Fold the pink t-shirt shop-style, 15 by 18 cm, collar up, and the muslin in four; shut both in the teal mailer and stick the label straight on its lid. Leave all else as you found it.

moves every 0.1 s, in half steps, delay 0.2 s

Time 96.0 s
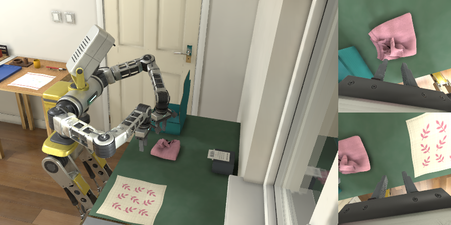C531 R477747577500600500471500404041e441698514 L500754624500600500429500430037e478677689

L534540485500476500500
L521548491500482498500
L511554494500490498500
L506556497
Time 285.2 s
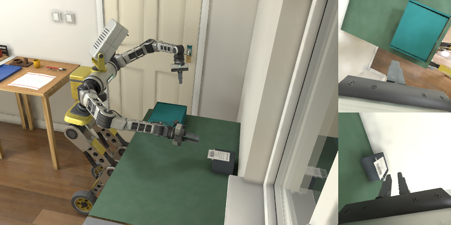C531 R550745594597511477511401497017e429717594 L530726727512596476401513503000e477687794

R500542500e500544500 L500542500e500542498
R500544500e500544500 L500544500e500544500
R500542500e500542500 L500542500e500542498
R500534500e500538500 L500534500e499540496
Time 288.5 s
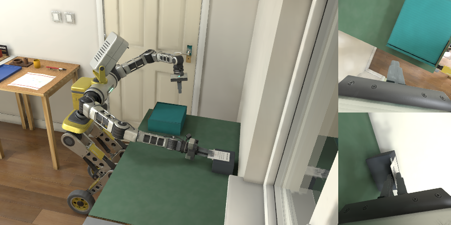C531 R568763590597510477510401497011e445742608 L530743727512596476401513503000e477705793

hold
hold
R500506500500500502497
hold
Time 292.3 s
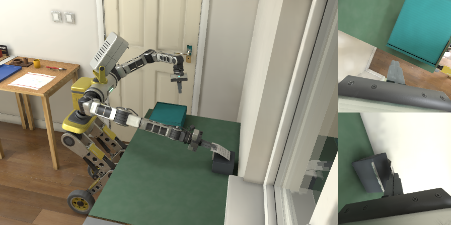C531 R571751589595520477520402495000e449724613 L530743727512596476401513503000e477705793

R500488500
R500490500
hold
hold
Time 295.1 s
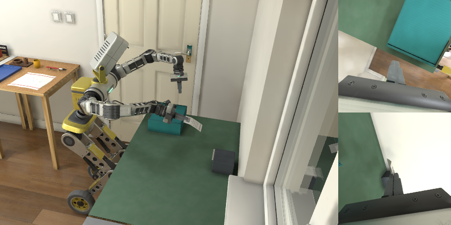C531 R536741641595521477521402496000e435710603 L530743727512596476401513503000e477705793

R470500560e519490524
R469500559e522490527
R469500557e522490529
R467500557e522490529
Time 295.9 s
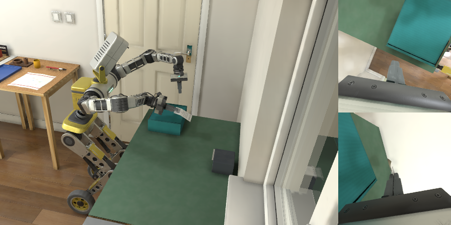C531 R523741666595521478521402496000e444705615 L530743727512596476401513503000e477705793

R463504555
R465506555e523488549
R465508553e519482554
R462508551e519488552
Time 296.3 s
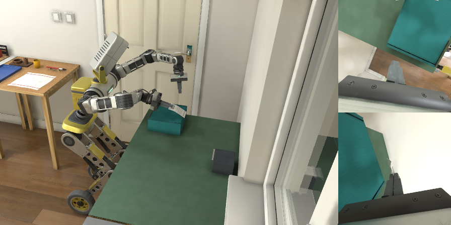C531 R515742678595521478521402496000e450705623 L530743727512596476401513503000e477705793

R464508547
R469514540
R472522534
R479522525
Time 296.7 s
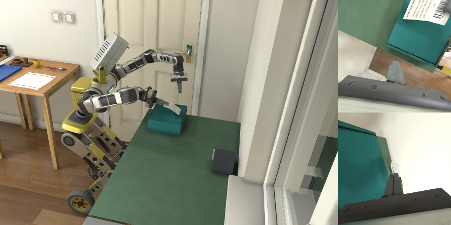C531 R507744689595521478520402496000e454703634 L530743727512596476401513503000e477705793

R486516518
R493508509
hold
hold
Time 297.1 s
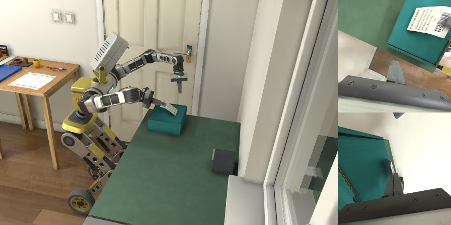C531 R503748694595521478521402496000e457705641 L530743727512596476401513503000e477705793

R502502500 L499502496502500500500
R504504499 L497502490
R504506497502498500500 L496504482504502501500
R504506499 L495504476506504501500
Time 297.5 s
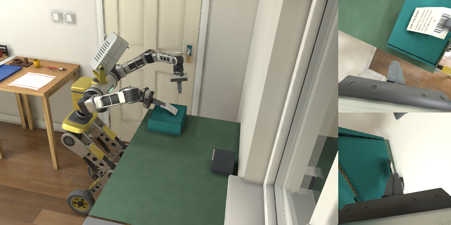C531 R503748694595521478521402496000e457705641 L530743726512596476401513503000e477705793

R502508498 L492506471506504501500
R498510500 L492506469506504503500
R494510501 L492506467508506503500
R494510501 L491506465508506503500
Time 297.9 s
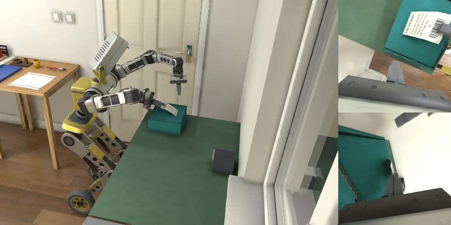C531 R504750694595521479521402495000e458706641 L528744721511597480401512506000e478704788

R494508501 L492506467506506501500
R496508503500500502500 L492506469506506501500
R496508503 L492506469506504501500
R496508501 L492508467506504503500
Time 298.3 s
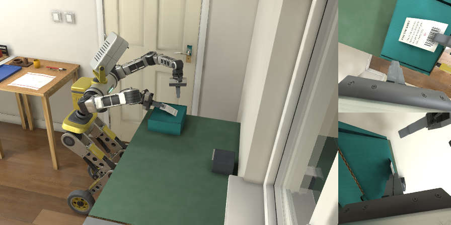C531 R503752694595521479521402495000e458708641 L526745714508599485401510511000e480704780

R498508500 L492510467506506503500
R498506500 L490510467506506501500
R498506500 L492510469506506501500e499496464
R498506500500500502500 L492510469506504501500
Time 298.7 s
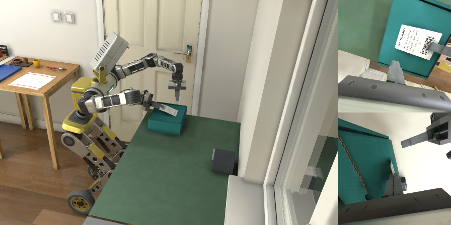C531 R502753694595522479521402495000e459709642 L524747707506599490401507515000e481704772

R498508500 L492510467506504501500
R498506500 L492512469506504503500
R498508500500500502500 L492514469506504503500
R498508500 L492516469506502501500
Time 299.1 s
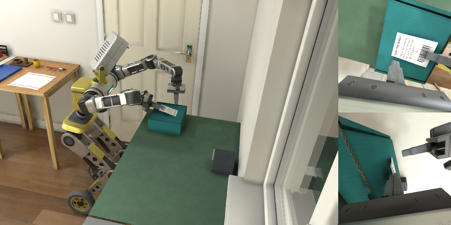C531 R501755694595523479522403495000e459709642 L522749700504600495402505519000e481704764

R498506500e501498504 L492518471506502501500
R498506500e501496506 L495518474504502501500
R498506500500500502500 L495520478502502500500
R498506500 L496522484
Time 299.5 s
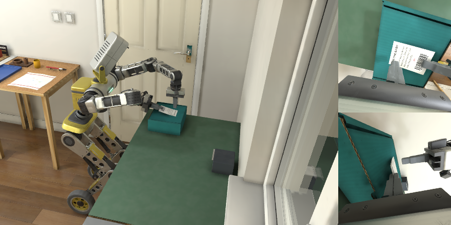C531 R501756694595523479523403495000e459710643 L521753693502600499402503521000e481706756

R500504500 L497518490
R500504500 L499512492
L499506496
hold
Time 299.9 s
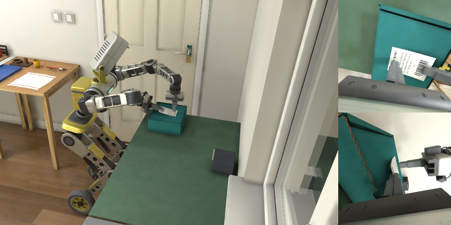C531 R501757694595524479524403495000e460710643 L520757691503600500402503521000e482707753

hold
L500500500
hold
L500502500
hold
L500504500
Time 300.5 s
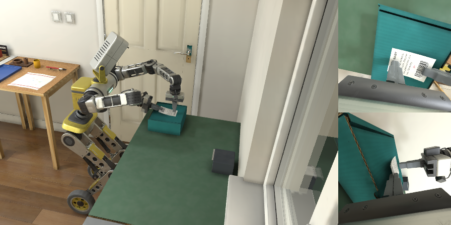C531 R501757694595524479524403495000e460710643 L520757690503600500402503521000e482708752

L502506500
L502508500500500502500
L500506498
L500506498
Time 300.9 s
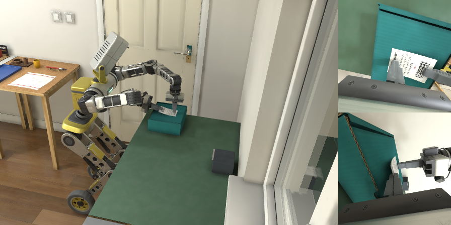C531 R501757694595524479524403495000e460710643 L520758690503600500402503521000e482708752

L502506500
hold
L500502500
hold
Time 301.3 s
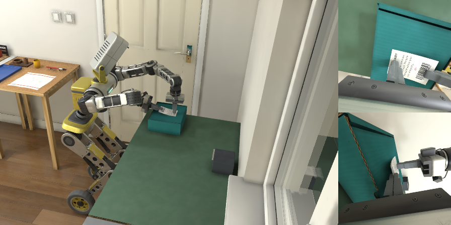C531 R501757694595524479524403495000e460710643 L520760690502600500402502522000e482709752

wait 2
L500502500
L500504500
L500504500
L500506500
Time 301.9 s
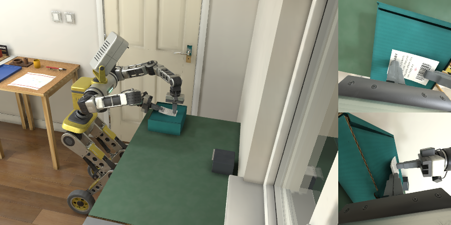C531 R501757694595524479524403495000e460710643 L520760690502600500402502521000e482710752

hold
hold
L500506500
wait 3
R500498500500500502510
R502494500500500502509
hold
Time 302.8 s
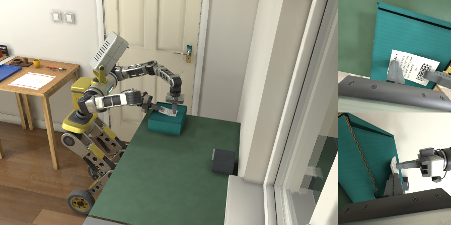C531 R501757694595524479524403495000e460710643 L520760690502600500402502521000e482710752

R500496500
R494498501
R488498504
R480500505e500494512
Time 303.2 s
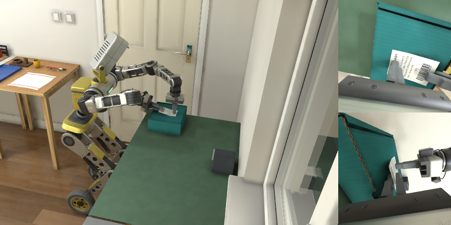C531 R501756694594525479525403495008e459710643 L520760690502600499402502521000e482710752

R480500505e498488516
R478500505e498486516
R478498505e496484519
R482498500e494482517
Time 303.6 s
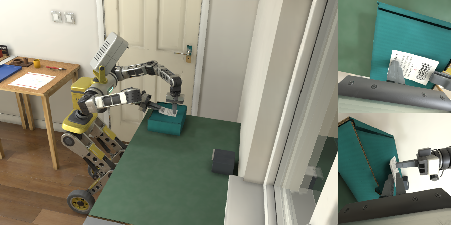C531 R497756695594525479525403495008e459708645 L520760690502600499402502521000e482710752

R486498500e495482511
R492498499e497490506
Re499498504
hold
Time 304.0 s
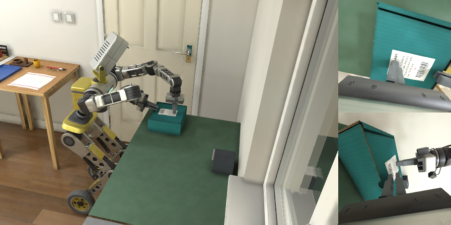C531 R493756696595525479524403495008e458705648 L520760690502600500402502521000e482710752

hold
R498498500502500502500e496490499
R494496501503498506503e492480497
R488494502504496512503e487476490
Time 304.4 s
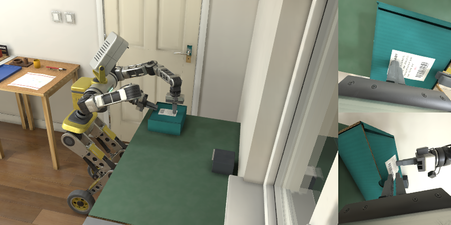C531 R493756696594525479525403495008e458704648 L520760690502600499402502521000e482710752

R482494500502496516497e486476484 L500504500
R476498503503494520500e487482478
R474502505505492522497 L500506500
R472506504505492522500
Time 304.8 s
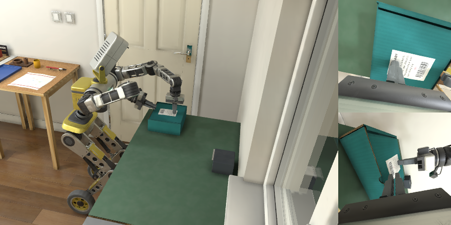C531 R490754696592534482534406493006e456700646 L520760690502600500402502521000e482710752

R470508504503490522500
R476514503503490522500
R486520502503490522500
R492528501503492522500
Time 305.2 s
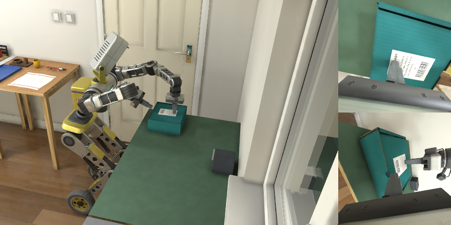C531 R483756697586549490549413493000e454699640 L520760690502600499402502521000e482710752

R496534503501492520500
R500536502500494514500
R506530499501498508500
R506522497
